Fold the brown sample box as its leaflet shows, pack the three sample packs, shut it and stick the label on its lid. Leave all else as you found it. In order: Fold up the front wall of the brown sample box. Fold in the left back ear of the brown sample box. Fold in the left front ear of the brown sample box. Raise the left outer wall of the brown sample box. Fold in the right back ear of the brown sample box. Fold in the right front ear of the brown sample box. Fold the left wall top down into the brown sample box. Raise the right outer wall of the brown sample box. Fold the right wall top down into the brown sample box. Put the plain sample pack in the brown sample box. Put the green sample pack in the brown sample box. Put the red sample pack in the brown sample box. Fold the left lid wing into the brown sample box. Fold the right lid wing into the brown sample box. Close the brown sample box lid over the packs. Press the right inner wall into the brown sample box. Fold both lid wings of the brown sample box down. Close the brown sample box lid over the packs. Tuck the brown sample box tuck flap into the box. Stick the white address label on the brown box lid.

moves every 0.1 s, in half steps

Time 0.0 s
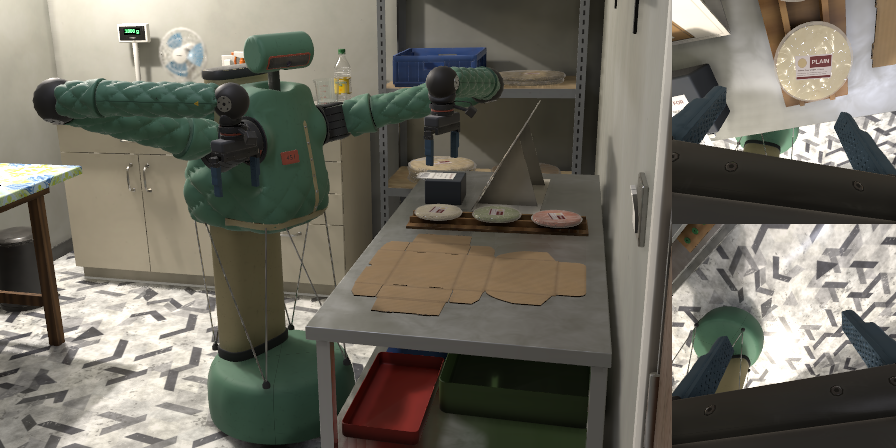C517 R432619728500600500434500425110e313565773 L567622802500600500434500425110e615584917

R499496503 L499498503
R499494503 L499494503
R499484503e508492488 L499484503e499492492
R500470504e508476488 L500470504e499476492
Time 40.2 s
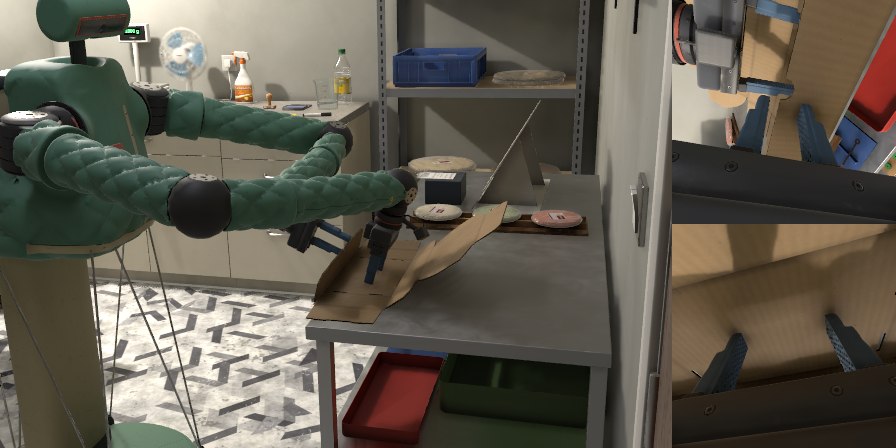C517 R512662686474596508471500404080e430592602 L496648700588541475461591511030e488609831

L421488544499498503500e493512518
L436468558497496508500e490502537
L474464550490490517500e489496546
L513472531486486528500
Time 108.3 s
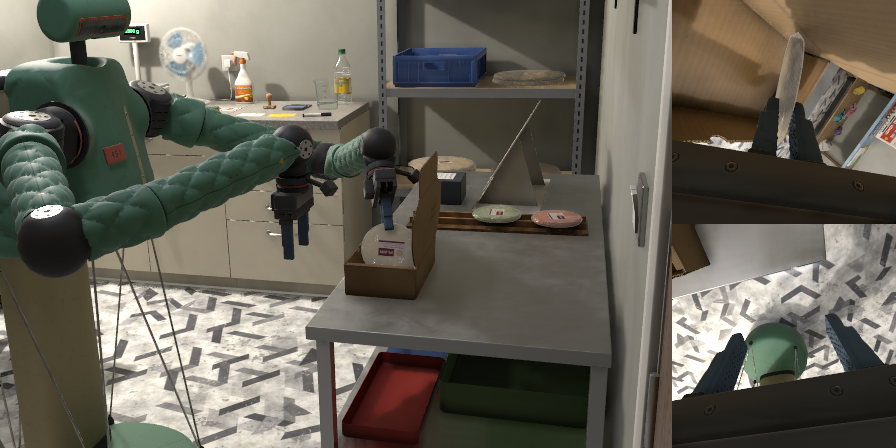C517 R472630643500600500471500404080e377593562 L522634682506576436507435424012e483625834

L499528503
L499524503500500500540
L497516508500500500540
L497510512502500499540
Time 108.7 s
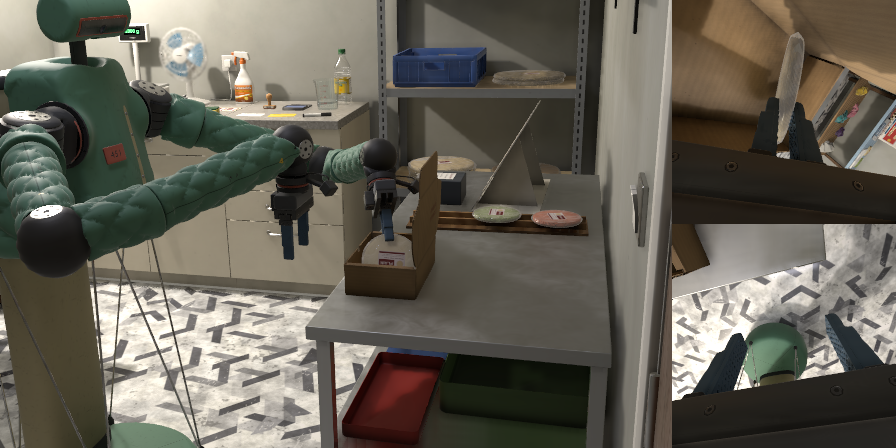C517 R472630643500600500471500404080e377593562 L522641682506576436507436424020e481628835

L498510512504500500540
L499516507509500501540
L499524503515500500540
L498532501520500502540
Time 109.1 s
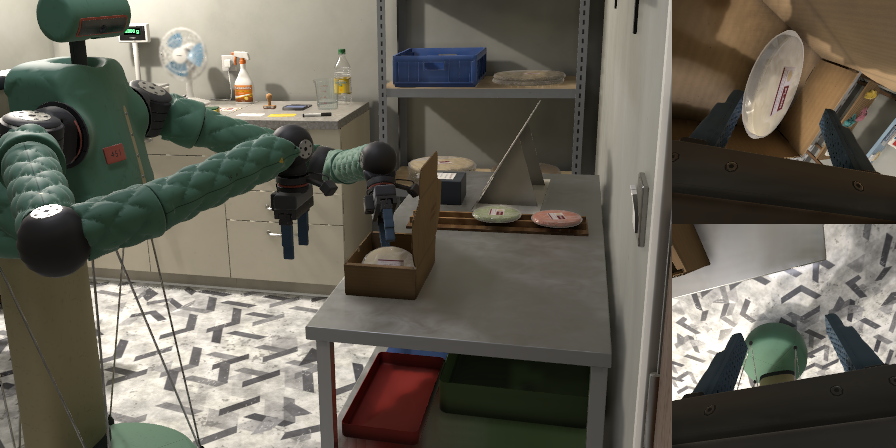C517 R472630643500600500471500404080e377593562 L522645683506580441507441420088e482628834

L498540501522500501522
L498540501520500502500
L497528514513500501500
L496512526
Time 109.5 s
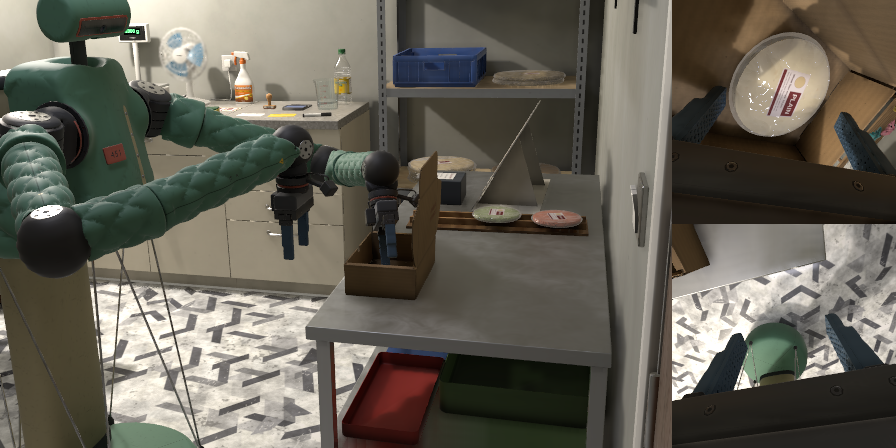C517 R472631643500600500471500404080e377593562 L522653684505588453508452412110e483626829

L497502523
hold
hold
L498498501
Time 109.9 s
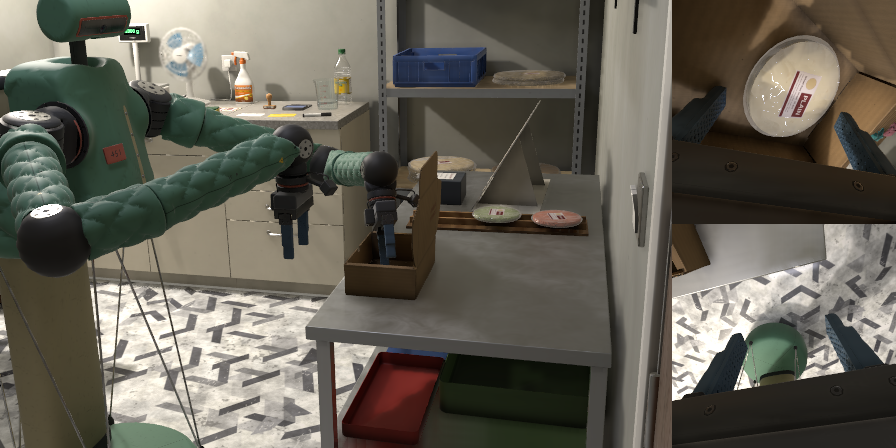C517 R472630643500600500471500404080e377593562 L521653686505588453508453412110e483627832

hold
hold
L500496504
L501496506
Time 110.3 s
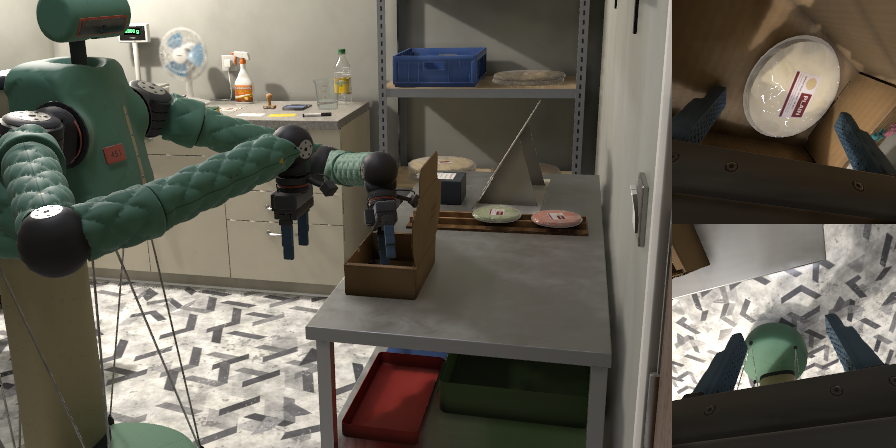C517 R472630643500600500471500404080e377593562 L521654687505588453508453412110e483627832

hold
hold
hold
L498450512e510476498
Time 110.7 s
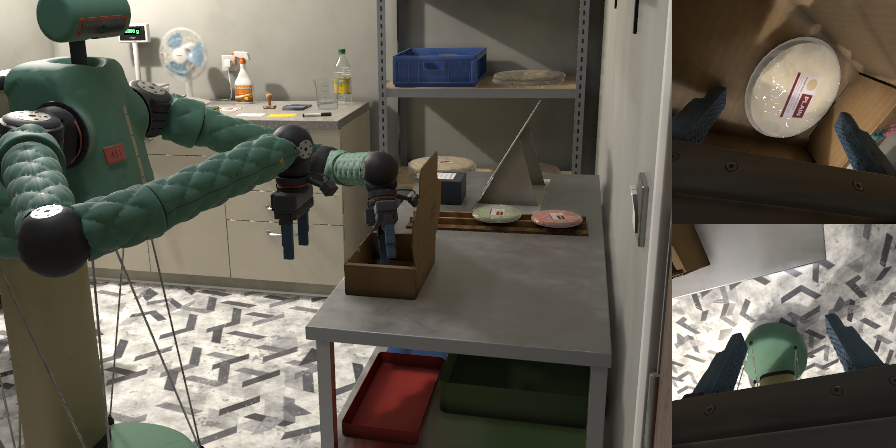C517 R472630643500600500471500404080e377593562 L521653687505588453508453412110e483627832

L496404521e515456504
L499378529e516450506
L503394533497496499500e511458511
L524420555493486494500
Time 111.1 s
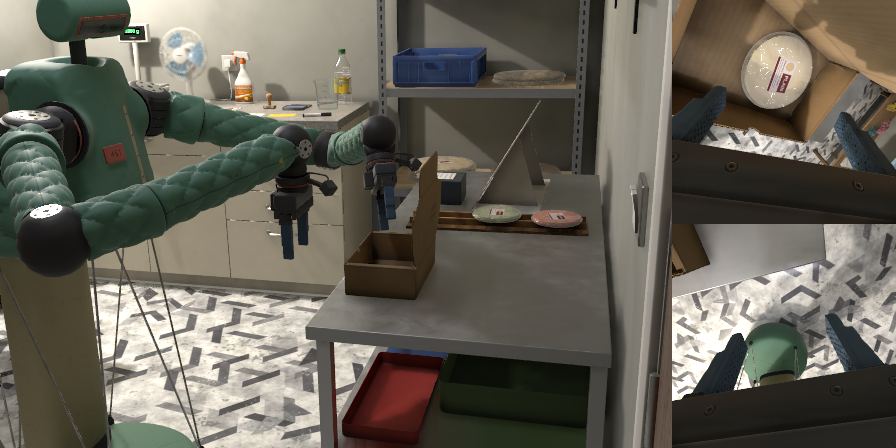C517 R472630643500600500471500404080e377593562 L523630693507587452510451413110e485617836

L541452580487476490500
L554484596482472488500
L558498601481470486500
L558506601481468486500e455514589
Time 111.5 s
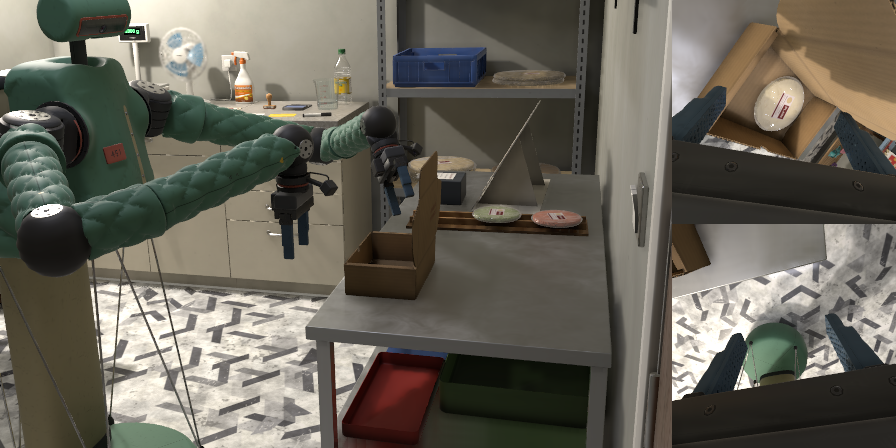C517 R472630643500600500471500404080e377593562 L534627713525580445522440423110e478617854

L558506601481466486500
L558504601480468484500
L558506599483468486500
L559506603483468486500
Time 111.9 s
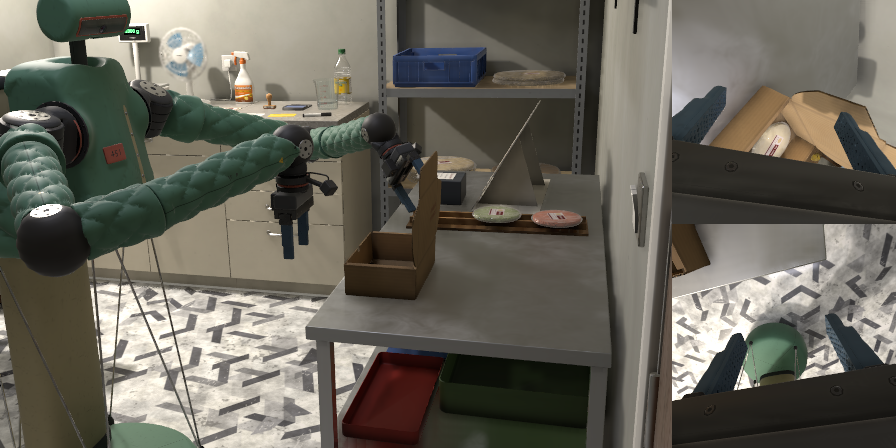C517 R472630643500600500471500404080e377593562 L545629731544570443531429437110e467619873

L558504601480468484500e450514561
L559504603480466484500e451510558
L557502604480468484500
L556504602483468486500
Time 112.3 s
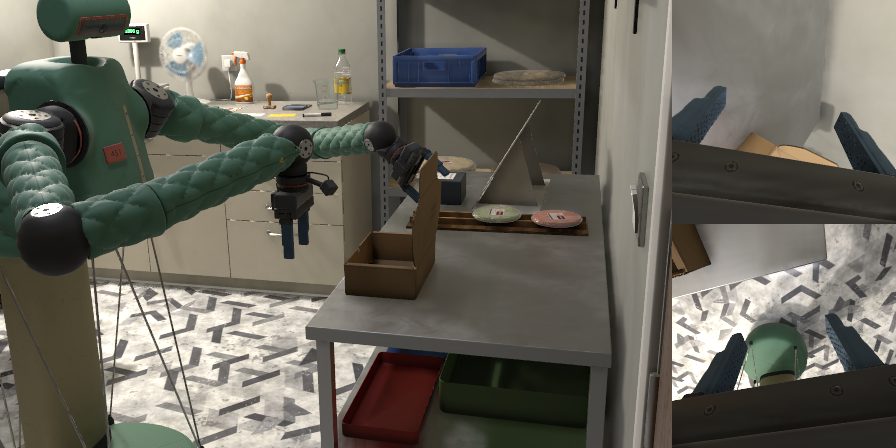C517 R472630643500600500471500404080e377593562 L559630756566555448536417457110e456621887

L558504606483466486500
L555504605480466484500e462522527
L556504606480466484500
L556502606482468484500
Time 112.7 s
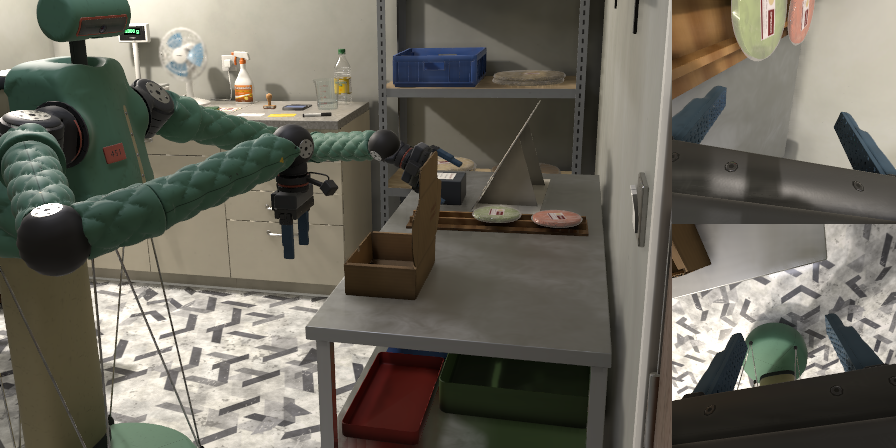C517 R472630644500600500471500404080e377593562 L570632775580543458535410475110e446624895

L551504600483470486500
L530502561490480491500e488528497
L509498520
L500494500
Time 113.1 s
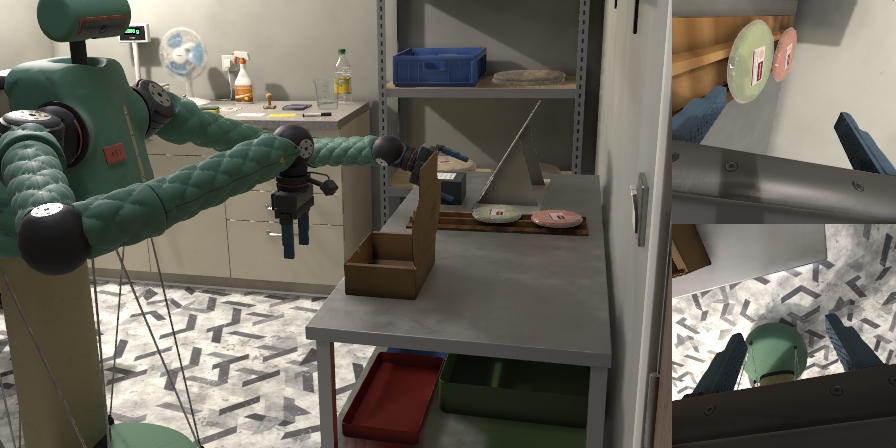C517 R472630644500600500471500404080e377593562 L578633789588534467532406488110e441628897

hold
hold
hold
L497496497
L495496493
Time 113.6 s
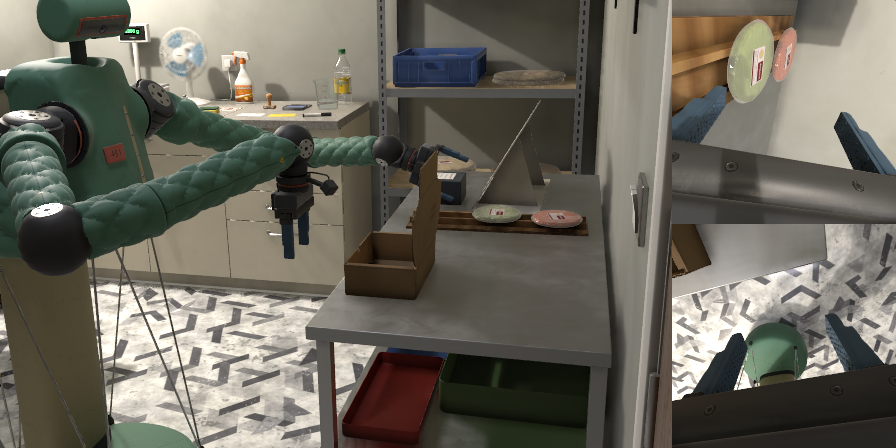C517 R472630644500600500471500404080e377593562 L578633789588534467532406487110e441629897

hold
hold
hold
L519522490500496500500
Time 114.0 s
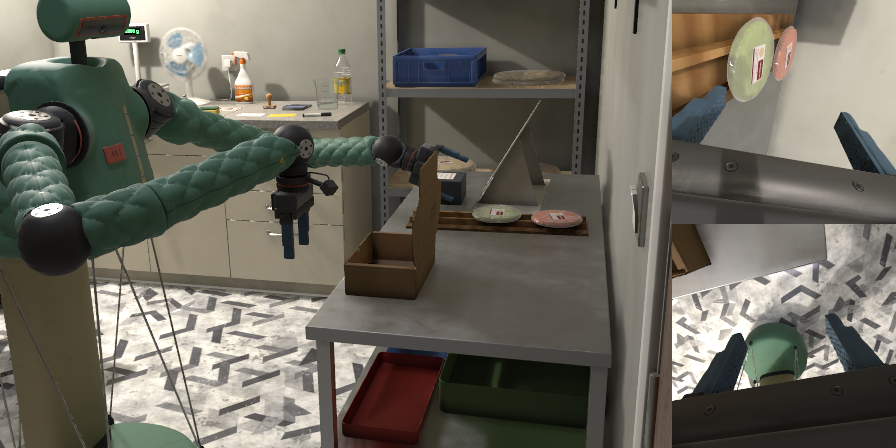C517 R472630644500600500471500404080e377593562 L577633788588534467532406487110e441629897

L542546482500492500500
L551556476500492500500
L547542482499494498500e530540442
L539526485499496498500e527526451
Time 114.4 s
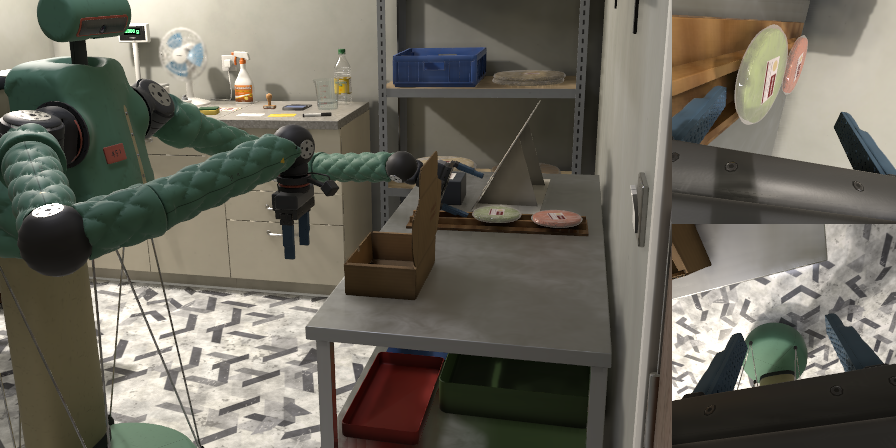C517 R472631643499600500471500404080e377593562 L588644784590534471532406489110e446638887

L532510489e528514460
L528502488
L525498492
L515498494
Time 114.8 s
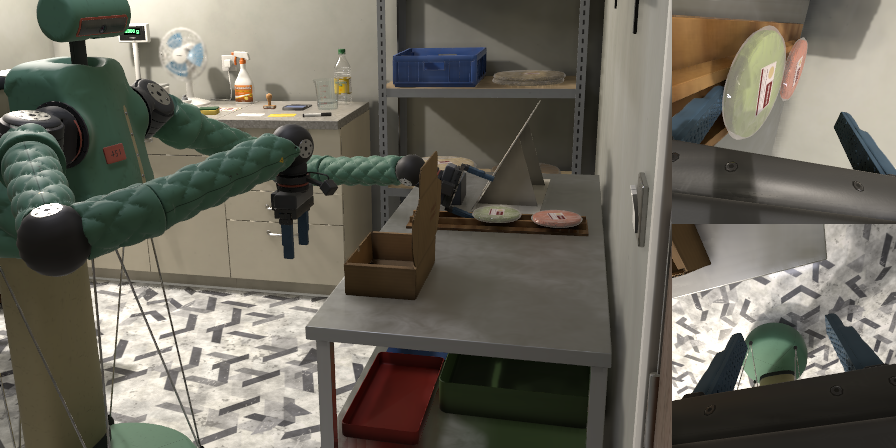C517 R472630643500600500471500404080e377593562 L595645782590534472532406490110e450640881

hold
hold
L498494501500500500460
L498494501500500500460
L498496501500500500460
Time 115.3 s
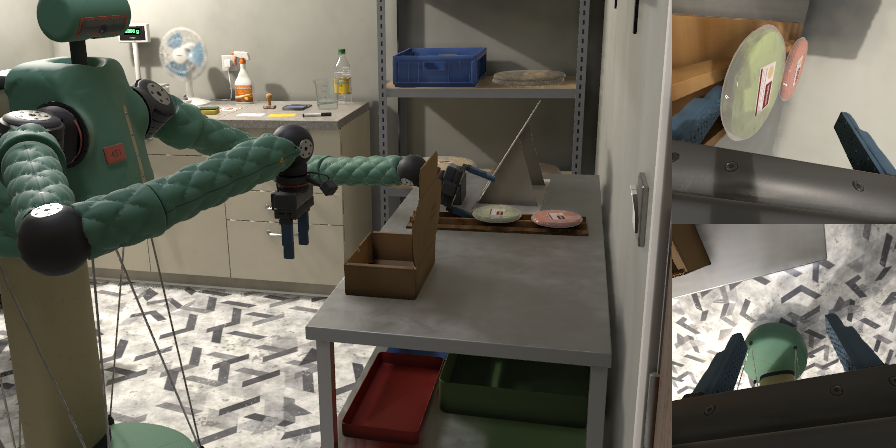C517 R472630643500600500471500404080e377593562 L595645782590534471532406490102e451640881

L497496499500500500460
L497496499500500500460
L497496499500500500460
L498496501500500500460
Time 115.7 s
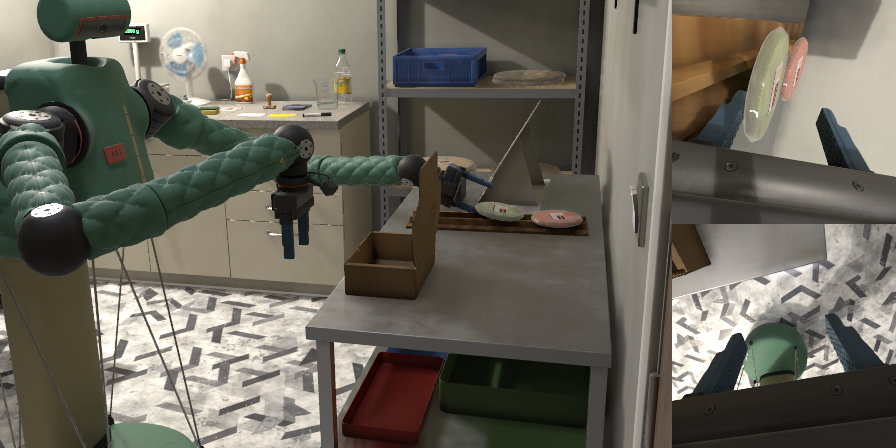C517 R472630643500600500471500404080e377593562 L595645782590534471532406490070e451640881

L498496501500500500460
L497494499500500500460
L497496499500500500464
hold
